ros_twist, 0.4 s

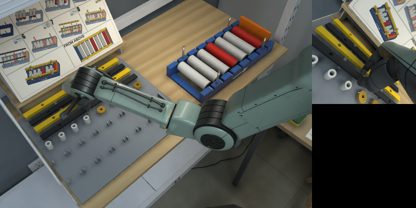R 444 550 48, 10 -14 -99, 81 59 0, 0, tips 19 42 149, 21 71 150, 8 52 90, -13 48 80. Base. Camera -195 378 855, 60 -7 -80, -12 -99 -1

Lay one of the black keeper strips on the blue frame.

twist: {linear: {x: 0.005, y: 0.003, z: -0.019}, angular: {x: 0.00, y: 0.00, z: 0.00}}
gripper: {position: 0.010}
thumb: {thumb_x: -0.002, thumb_y: -0.014, thumb_z: 0.000}
index: {index_x: -0.003, index_y: 0.011, index_z: 0.000}
middle: {middle_x: 0.000, middle_y: 0.000, middle_z: 0.000}
ring: {ring_x: 0.000, ring_y: 0.000, ring_z: 0.000}
cmd_vel: {linear: {x: 0.000, y: 0.000}, angular: {z: 0.000}}
